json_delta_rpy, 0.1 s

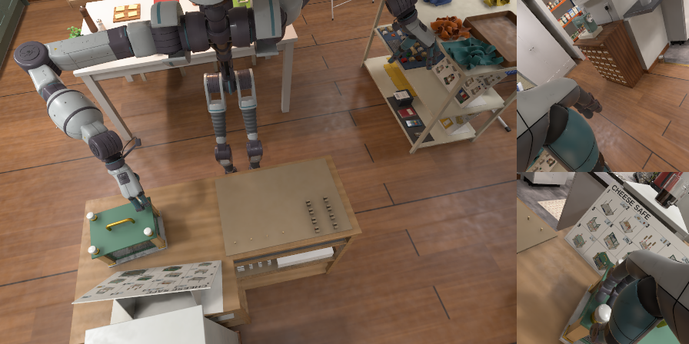R 609 -375 184, -1 -1 -100, 96 29 -1, 34, tips 22 31 153, 34 85 155, 9 85 155. L 267 739 409, 0 1 -100, -38 -92 -1, 119, tips 22 14 152, 30 -130 154, 6 -130 154. Base. Camera 1173 57 1210, -52 3 -86, 12 99 -4

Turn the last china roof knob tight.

{"right": {"rotation": {"roll": 0.0, "pitch": 0.1, "yaw": 6.3}}}
